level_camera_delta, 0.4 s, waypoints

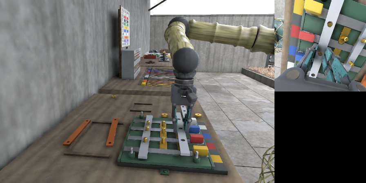R 157 305 666, 0 100 0, -99 0 12, 26. Base. Camera 373, 0 26 97, 100 -1 0

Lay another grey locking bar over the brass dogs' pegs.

R500517500500500500474 B500500500
